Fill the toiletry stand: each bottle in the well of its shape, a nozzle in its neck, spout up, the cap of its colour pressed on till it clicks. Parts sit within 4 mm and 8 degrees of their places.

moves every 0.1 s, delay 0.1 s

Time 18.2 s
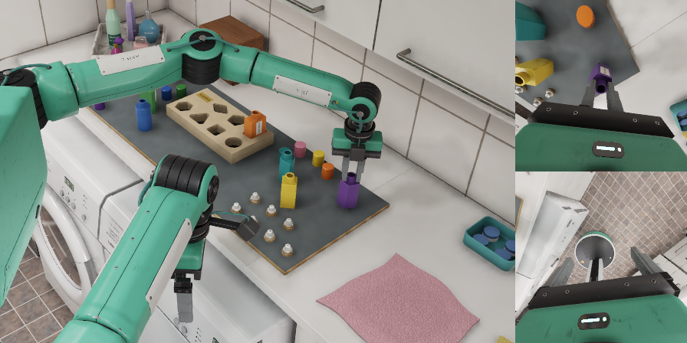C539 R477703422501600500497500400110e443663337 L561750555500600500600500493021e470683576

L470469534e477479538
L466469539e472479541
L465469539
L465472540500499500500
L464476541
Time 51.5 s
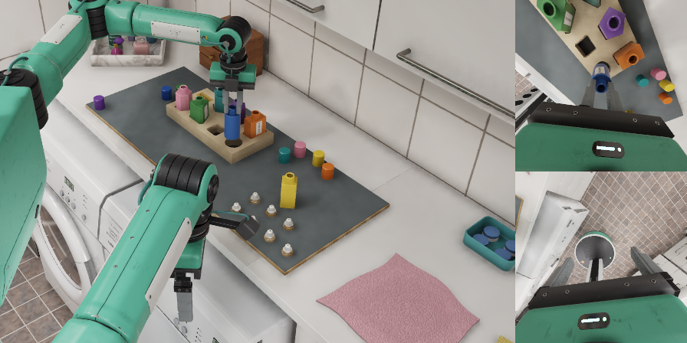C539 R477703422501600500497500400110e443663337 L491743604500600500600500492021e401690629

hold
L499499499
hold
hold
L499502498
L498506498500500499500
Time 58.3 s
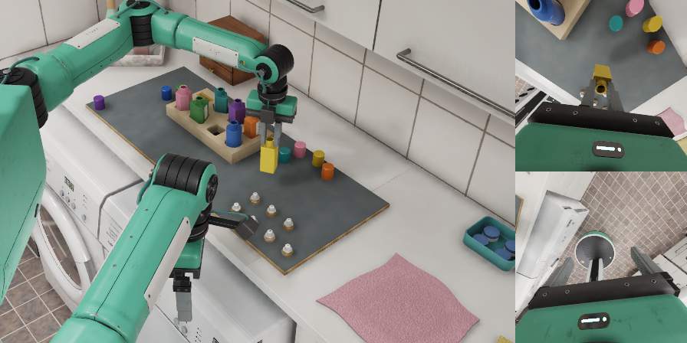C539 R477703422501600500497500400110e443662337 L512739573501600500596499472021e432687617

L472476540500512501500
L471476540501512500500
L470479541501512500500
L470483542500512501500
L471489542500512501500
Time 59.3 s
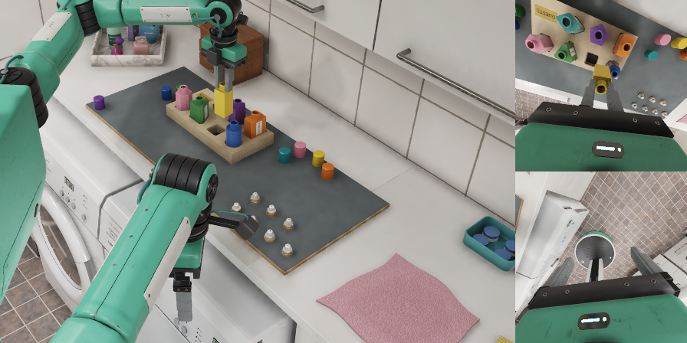C539 R477703422501600500497500400110e443662337 L482730614501600500576499435021e391689631

L489530512500508500500
L492526509501506500500
L495519505500504500500
L496512502500503500500
L497506500
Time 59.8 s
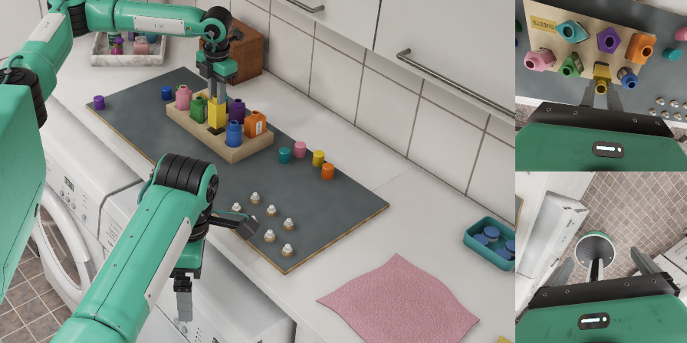C539 R477703422501600500497500400110e443662337 L479743618500600500568500427021e386690631

hold
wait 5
L500498498
hold
L499498498
hold
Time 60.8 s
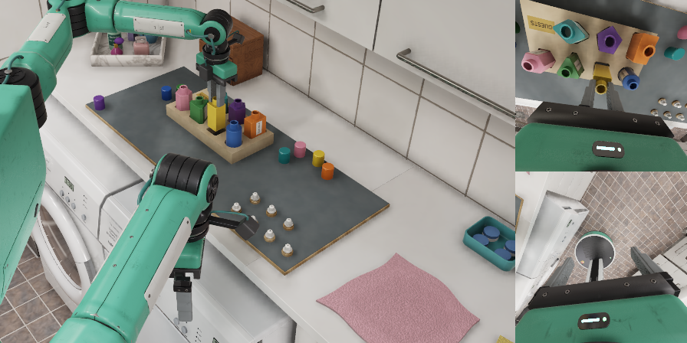C539 R477703422501600500497500400110e443662337 L479744618500600500568500427021e387690631

hold
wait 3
L498502499
L498506499501501499500
L498509500
L499510500
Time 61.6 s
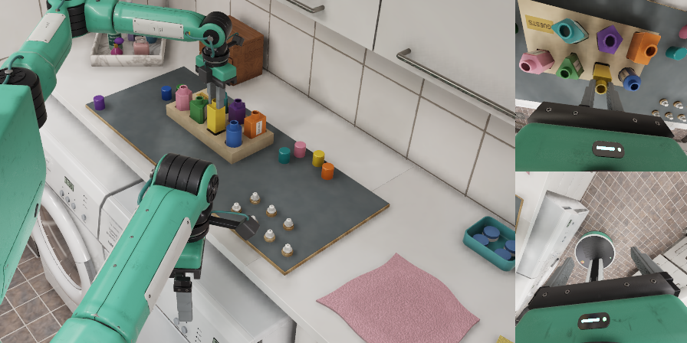C539 R477703422501600500497500400110e443662337 L479746618501600501567500426021e386690631

L499512499
L499512498
L499510499
L498508499
hold
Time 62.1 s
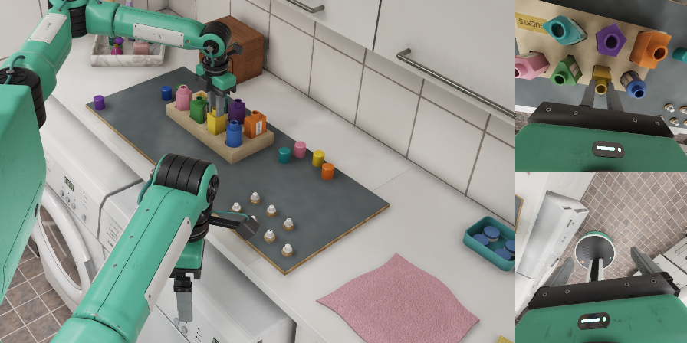C539 R477703422501600500497500400110e443662337 L479752618501600501568500426021e386690631

L499500499
hold
hold
L499499499500500500517
hold
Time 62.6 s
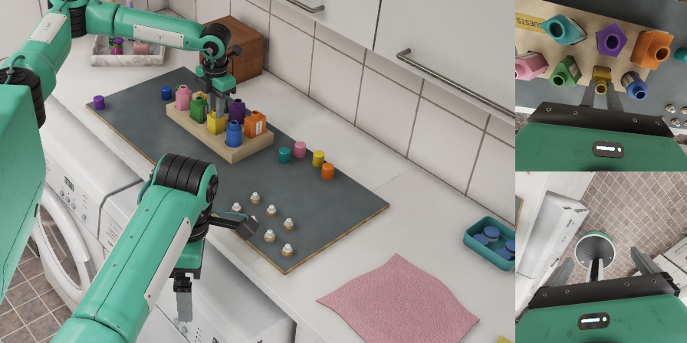C539 R477703422501600500497500400110e443662337 L479753618501600501567500426022e386690631

hold
hold
L499497499
L499487498500499500500
L501477495500497500500
L505477484500494500500
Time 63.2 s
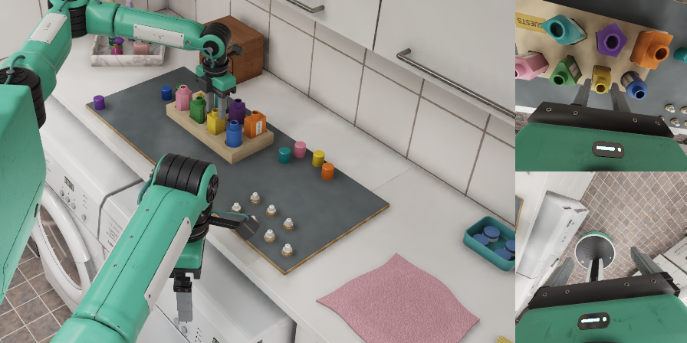C539 R477703422501600500497500400110e443662337 L479751618501600501568500427038e386690631

L510485471500490500487
L515495459500486500500
L518502451500484500500
Re500500501 L519507448500484500500e538498492
L518510448500484500500e540496490
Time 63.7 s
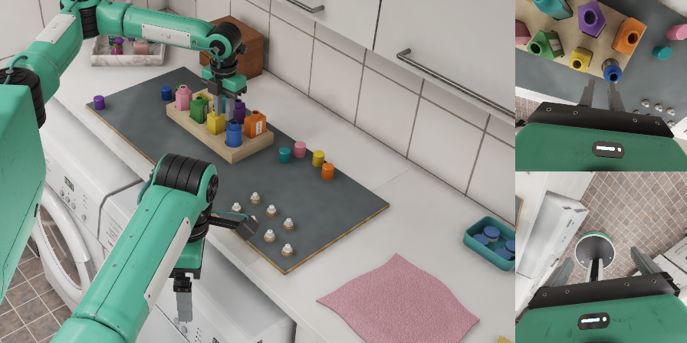C539 R477703422501600500497500400110e443662337 L486746602501600501581500441025e397690630

L518510449500483499500
L517513448500483500500
L518515449500484500500
L518516450499484500500
L517516453499484499500
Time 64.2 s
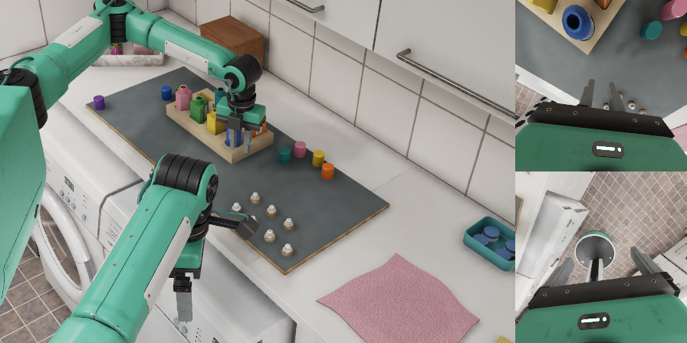C539 R477703422501600500497500400110e443662337 L497753576500600501595500468025e418690624

L514516458500485499500e536503480
L511517466500488499500e530502482
L508517475500491499500
L504514486499493500500
L502511493499495500500
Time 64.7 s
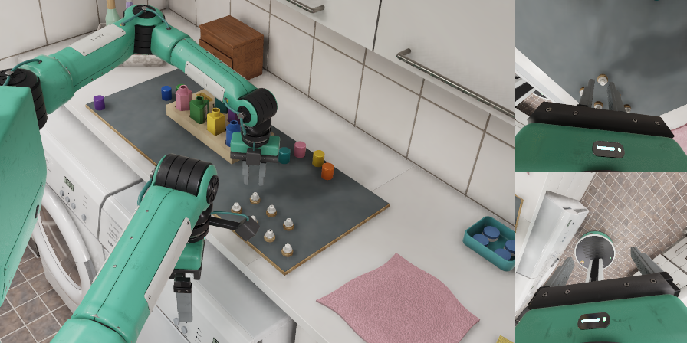C539 R477703422501600500497500400110e443662337 L505763556500600501600500492025e436692615

L500506498
hold
hold
hold
hold
L500505500
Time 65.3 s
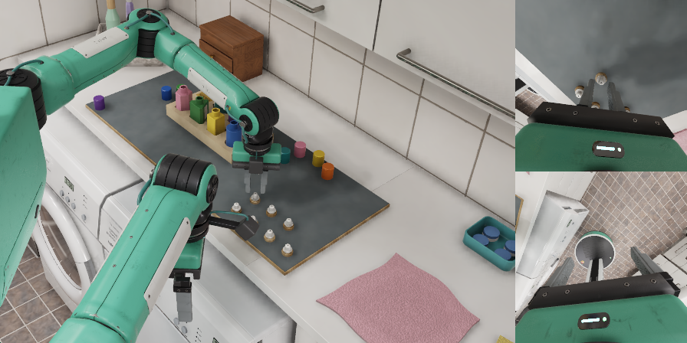C539 R477703422501600500497500400110e443662337 L506765555500600500600500496025e436693614

L500510500
L499510500
L499506499
L499504499
L499502500
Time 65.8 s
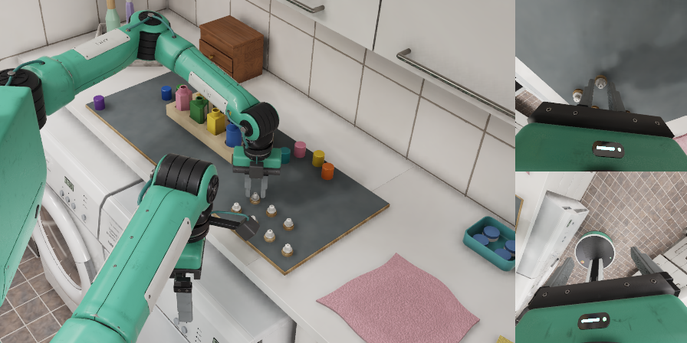C539 R477703422501600500497500400110e443662337 L506769555500600500600500496025e437694614

L499501500
hold
hold
L499498500501500500475
hold
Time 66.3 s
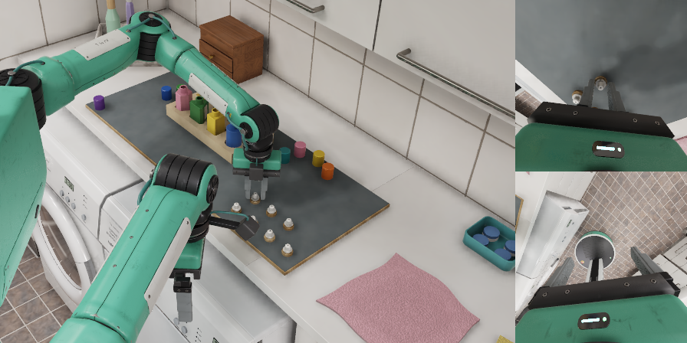C539 R477703422501600500497500400110e443662337 L506770555500600500600500496025e437695614

hold
hold
L499497499
L499486499
L499473501
L495466508
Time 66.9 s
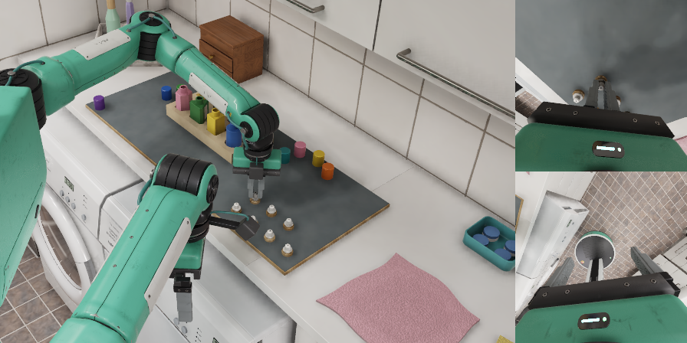C539 R477703422501600500497500400110e443662337 L506767555500600501600500496011e436693614

L490467517
L483473530
L477478541
L474482547
L474483549500500500500
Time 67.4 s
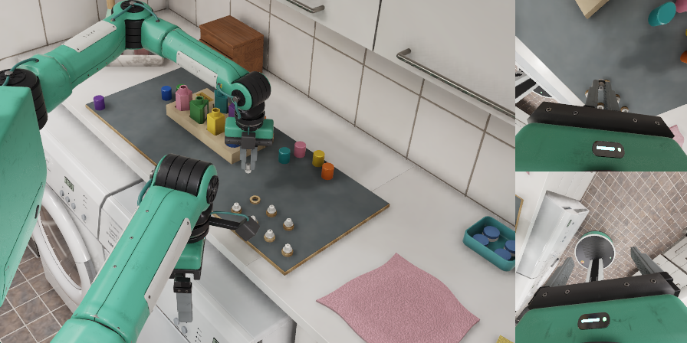C539 R477703422501600500497500400110e443662337 L498753569501600501600499496011e419690623

L474485548
L473486548
L474487549
L474487549
L474488549
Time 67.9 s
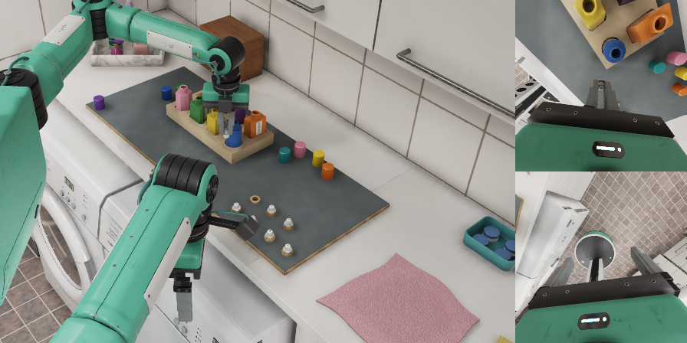C539 R477703422501600500497500400110e443662337 L485746592501600500600499495011e399690629

L474488549
L473489549
L473490548e467504500
Re502502501 L473491549e469507500
L474492548
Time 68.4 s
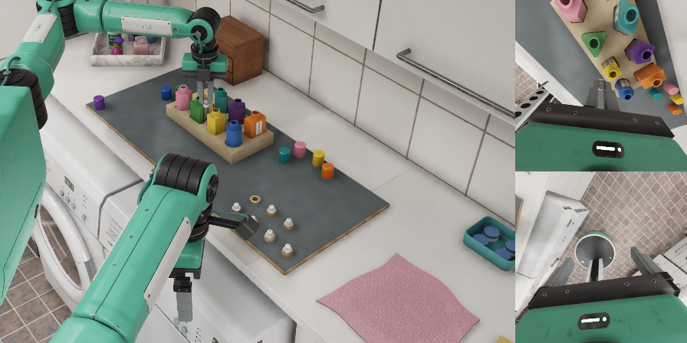C539 R477703422501600500497500400110e443662337 L471741618501600500600499495011e378691631

L475493546
L476496543
L480498536
L484502528
L490506517
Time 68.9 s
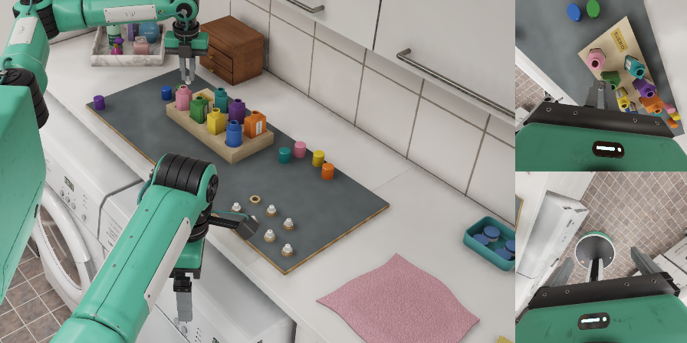C539 R477703422501600500497500400110e443663337 L458739641501600500600499495011e365693630

L494508509
L497505502
L498501500
hold
hold
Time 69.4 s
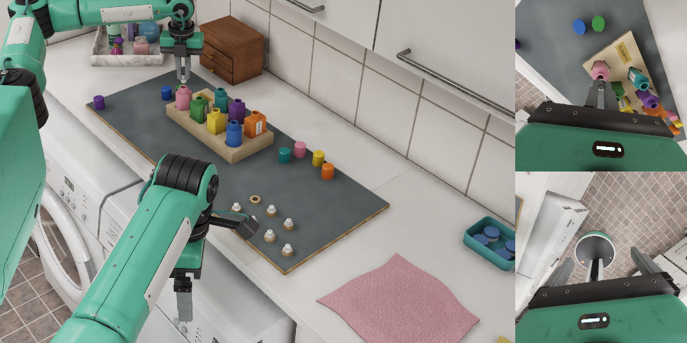C539 R477703422501600500497500400110e443663337 L455742646500600501600500495011e363693630

hold
L499504498
L499509498499500499500
L499512498e501502500
L499511499e501503500
L499509499
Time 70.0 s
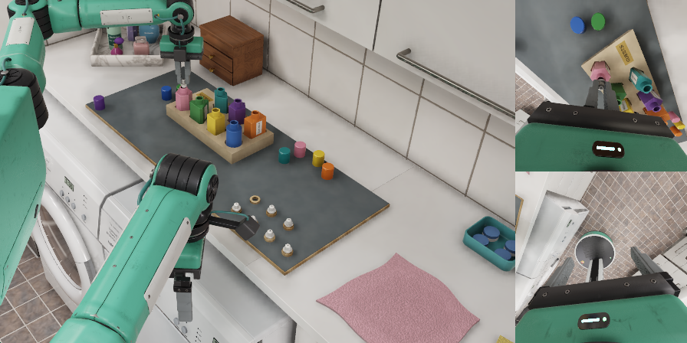C539 R477703422501600500497500400110e443663337 L455746646501600500600499495011e363693630

L499507499
hold
hold
hold
L499500499500500500515
hold
